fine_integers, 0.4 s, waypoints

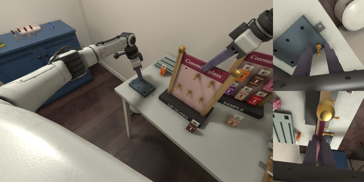R 592 -26 271, 13 40 -91, -95 30 0, 9. L 656 285 37, 17 -19 -97, 74 68 0, 32. Base. Head 28 49. Camera 139 37 557, 58 31 -75, 47 -88 0
59183,-2622,27059,-16332,22328,3632,891,65609,28504,3685,11681,26554,-1559,3158,0,0,0,4879,8543

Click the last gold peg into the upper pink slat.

59167,-2614,27059,-16334,22333,3635,34,65697,28550,3685,11677,26550,-1560,0,24,-12,-6,4877,8543
